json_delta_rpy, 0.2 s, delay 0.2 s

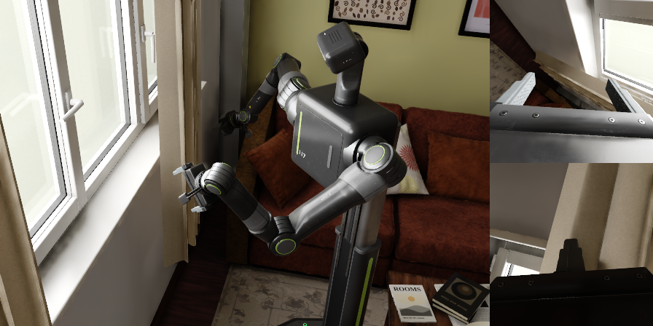R 72 -805 1023, 39 -73 -56, 73 62 -30, 0. L 549 -76 1297, 10 -77 -63, 18 -61 77, 110. Camera 1091 1109 2224, -44 -72 -54, -86 51 4

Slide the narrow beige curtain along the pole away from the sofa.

{"right": {"position": {"x": -20.3, "y": -35.2, "z": 16.2}, "rotation": {"roll": -1.8, "pitch": 0.3, "yaw": -1.6}}}
